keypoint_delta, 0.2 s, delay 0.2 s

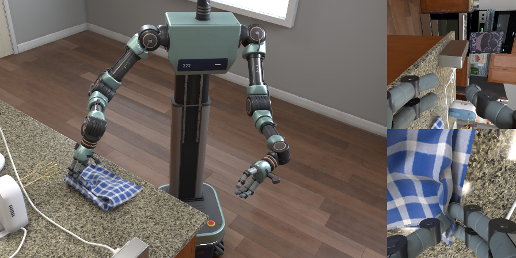R -414 1077 1212, -38 91 -18, -38 -33 -86, 0, tips 0 -9 146, 12 4 148, -12 4 147. L 224 985 1069, -71 24 -66, -20 -97 -14, 28, tips 0 23 145, 12 -22 146, -12 -22 146. Camera 2061, 3 56 83, 100 -6 0

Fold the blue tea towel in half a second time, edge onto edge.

R500486515493495489493492490t500513495i500488495m500489495 L500500500t500500500i500499500m500499500
